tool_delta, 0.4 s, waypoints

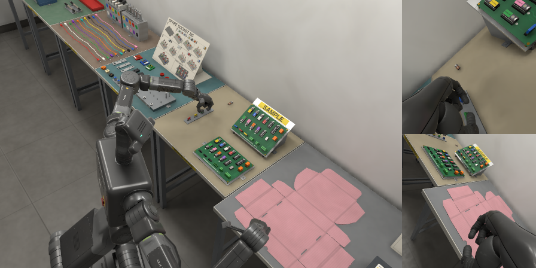R 249 1194 650, 0 100 0, 40 0 91, 5, tips 18 32 107, 18 61 108, 7 44 75, -10 40 66, -21 39 59. L 86 1304 1501, 0 100 -1, -83 0 -55, 9, tips 18 -30 106, 18 -64 108, 7 -43 74, -10 -40 66, -21 -39 60. Base. Camera 1346, 3 70 71, 100 -5 0

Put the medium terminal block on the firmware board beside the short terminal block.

R500501500500500500501t500500500i500500500m499499500r500499501l500500500 L362448504500499505500t500500500i500500500m500500500r500500500l500500500 B500500500
